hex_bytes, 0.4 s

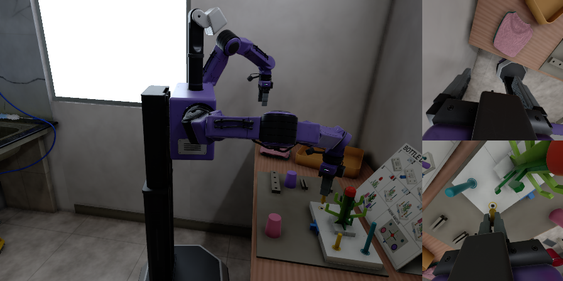R 443 528 864, 0 100 1, -63 1 -78, 11. L 306 348 1516, 0 100 0, 3 0 -100, 94. Base. Camera 639, 1 37 93, 100 -3 0

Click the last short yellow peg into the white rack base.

800800833800800800FFE800800800800800800000800800800
